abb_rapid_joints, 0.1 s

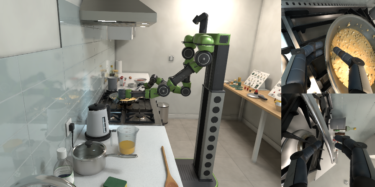R joints 11 -7 121 -15 -85 28, 538 -407 119, 71 -63 -31, 23 -21 95, 34, tips 0 -26 146, 12 25 146, -12 25 146. L joints -9 41 46 72 -78 44, 755 -61 80, 47 -57 -67, -52 -80 31, 26, tips 0 22 145, 12 -21 147, -12 -21 146. Torso joints 700. Base. Camera 572 1692 685, -2 -96 -29, -100 2 3
T_ROB_R: MoveAbsJ [11.0,-7.5,120.9,-15.5,-85.3,27.7], vmax, fine, tool0;
T_ROB_R: g_MoveTo 33.6;
T_ROB_R: Set_thumb [0.0,-25.8,145.5];
T_ROB_R: Set_index [11.5,24.9,146.3];
T_ROB_R: Set_middle [-11.5,24.9,146.3];
T_ROB_L: MoveAbsJ [-9.2,40.5,45.5,71.8,-78.5,44.4], vmax, fine, tool0;
T_ROB_L: g_MoveTo 26.1;
T_ROB_L: Set_thumb [0.0,22.0,145.3];
T_ROB_L: Set_index [11.5,-21.1,146.5];
T_ROB_L: Set_middle [-11.5,-21.3,146.4];
Set_torso [700.0];
Set_base [0.0,0.0,0.0];

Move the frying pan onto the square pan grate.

T_ROB_R: g_MoveTo 25.7;
T_ROB_R: Set_thumb [0.0,-20.8,145.5];
T_ROB_R: Set_index [11.5,20.9,146.3];
T_ROB_R: Set_middle [-11.5,20.9,146.3];
T_ROB_L: g_MoveTo 17.8;
T_ROB_L: Set_thumb [0.0,18.2,145.3];
T_ROB_L: Set_index [11.5,-16.1,146.5];
T_ROB_L: Set_middle [-11.5,-16.3,146.4];
Set_base [0.0,0.1,0.0];
